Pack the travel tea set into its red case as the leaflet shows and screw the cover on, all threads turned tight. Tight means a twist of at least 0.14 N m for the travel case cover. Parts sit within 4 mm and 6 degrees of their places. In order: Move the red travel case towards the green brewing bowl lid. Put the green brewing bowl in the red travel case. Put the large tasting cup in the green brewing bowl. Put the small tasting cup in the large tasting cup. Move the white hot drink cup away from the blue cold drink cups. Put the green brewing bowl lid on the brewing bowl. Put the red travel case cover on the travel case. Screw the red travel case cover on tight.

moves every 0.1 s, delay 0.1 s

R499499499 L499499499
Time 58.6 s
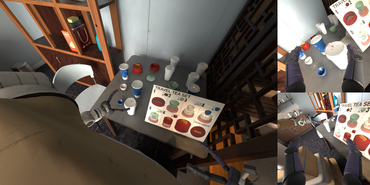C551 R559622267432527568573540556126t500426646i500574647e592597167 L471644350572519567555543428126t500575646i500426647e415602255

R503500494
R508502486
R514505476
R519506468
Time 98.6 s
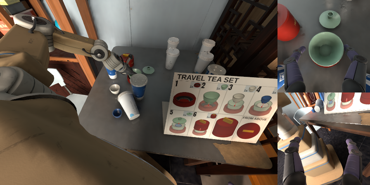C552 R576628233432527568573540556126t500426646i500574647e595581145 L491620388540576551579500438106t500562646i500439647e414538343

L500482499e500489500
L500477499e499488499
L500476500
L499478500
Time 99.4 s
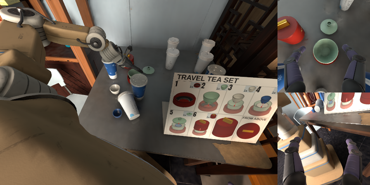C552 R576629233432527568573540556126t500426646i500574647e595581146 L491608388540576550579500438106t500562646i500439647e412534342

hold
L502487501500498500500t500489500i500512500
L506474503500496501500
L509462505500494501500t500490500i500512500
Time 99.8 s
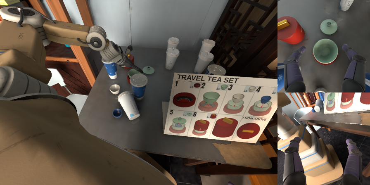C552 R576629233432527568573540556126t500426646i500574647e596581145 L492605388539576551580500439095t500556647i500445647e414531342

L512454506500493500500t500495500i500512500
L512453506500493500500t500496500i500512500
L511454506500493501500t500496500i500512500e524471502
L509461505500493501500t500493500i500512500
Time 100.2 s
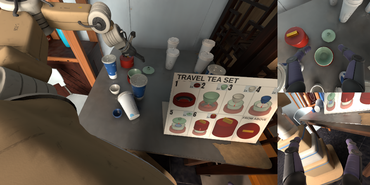C552 R576629233432527568573540556126t500426646i500574647e595581145 L496587391534576555585500447073t500548647i500459647e421521344

L507469503500494500500t500492500i500512500
L504484501t500492500i500512500
L501493500t500489500i500512500
Lt500488500i500505500
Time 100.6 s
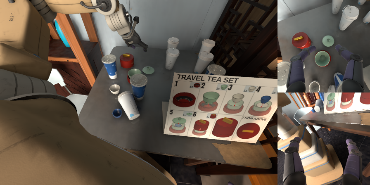C552 R576629233432527568573540556126t500426646i500574647e595581146 L499577392531577556588500452050t500539647i500473647e425516343

Lt500488500i500505500
Lt500497499
Lt500492497i500515495
L499499500t500494500i500501500
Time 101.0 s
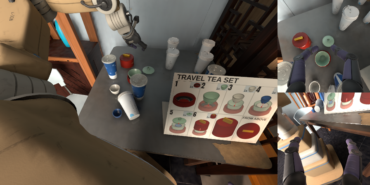C552 R576629233432527568573540556126t500426646i500574647e595581145 L499577392531577557588500452033t500528646i500479647e425516343

Lt500490498i500511496
Lt500499501i500494502
Lt500500501
L499499499
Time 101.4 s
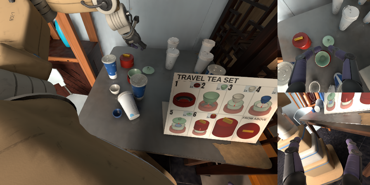C552 R576629233432527568573540556126t500426646i500574647e595581145 L499577393531577557588500452019t500520645i500485645e425516343

Li500496501
B496500502
B485501506
B471502512
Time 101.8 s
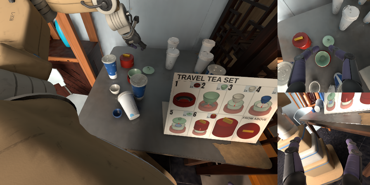C552 R576629232432527568573540556126t500426646i500574647e594581144 L499577392530577556588500452025t500521646i500479646e423516341

B458503517
L497498498500500500500 B447503520
B444503521
L501500500 B444504522
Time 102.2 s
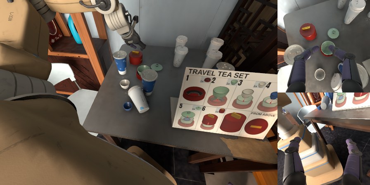C552 R576629232432527568573540556126t500426646i500574647e594581144 L498576392531577557588500453026t500521646i500479647e422516340

B448504520
B459503516
B474501510
hold
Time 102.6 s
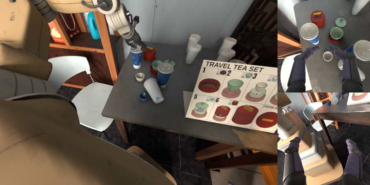C551 R577629233432527568573540556126t500426646i500574647e596581146 L499577393531577557588500453026t500521646i500479647e426517344

hold
hold
hold
hold
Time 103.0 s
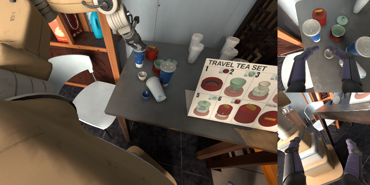C552 R576629233432527568573540556126t500426646i500574647e595581145 L499577393530577556588500453026t500521646i500479647e425516343

hold
hold
L499501499
L499512499
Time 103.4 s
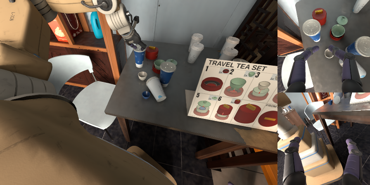C552 R576629233432527568573540556126t500426646i500574647e595581146 L499577393530577556588500453026t500521646i500479647e426516343

L500525499
L500539499
L500548499
L500550499
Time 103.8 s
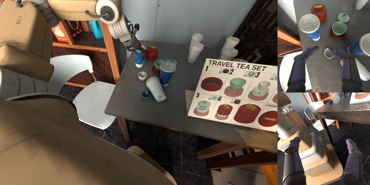C552 R576629233432527568573540556126t500426646i500574647e595581146 L499590393530577556588500453026t500521646i500479647e426524346

L500548499501501499500
L500540498
L499530498e504513503
L499516499
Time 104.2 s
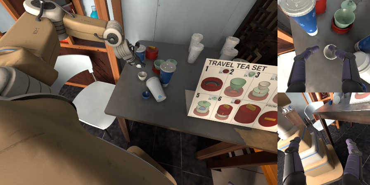C552 R576629233432528568573540556126t500426646i500574647e595581145 L499609392530577557588500452026t500521646i500479647e428532347

hold
hold
hold
hold
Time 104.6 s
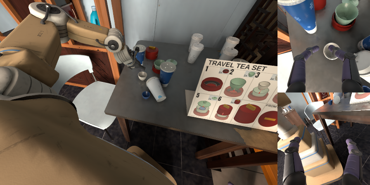C552 R576629233432527568573540556126t500426646i500574647e595581145 L499612392531576557588500452026t500521646i500479647e428532347

hold
L500498499
hold
hold
L500499499
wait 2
L498508498t500499500i500501500
L497517497499500500500
L497520497
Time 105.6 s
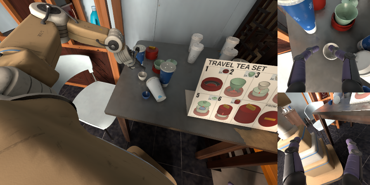C552 R576629233432527568573540556126t500426646i500574647e595581146 L499614392531577557588500452025t500521646i500479647e428534348

L498517498
L499514499
L499512499
L499506499
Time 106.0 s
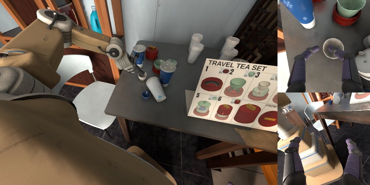C552 R576629233432527568573540556126t500426646i500574647e595581145 L499622392531577556588500452024t500520646i500480646e429538348

hold
hold
Lt500494500i500505500
hold
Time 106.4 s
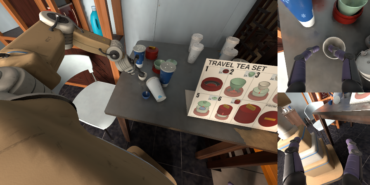C552 R576629233432527568573540556126t500426646i500574647e595581145 L499623391531577556588500452022t500519646i500481647e429538348

Lt500494500i500505500
Lt500494500i500505500
Lt500494500i500505500
Lt500494500i500505500
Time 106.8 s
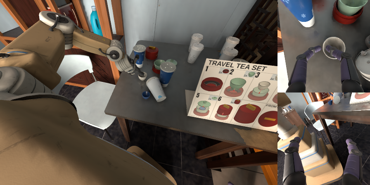C552 R576629233432527568573540556126t500426646i500574647e595581145 L499623391531577556588500452007t500511646i500487647e429538348

Lt500494500i500505500
Li500505500
L500497500t500499500i500505500
L500486500t500494497i500509496
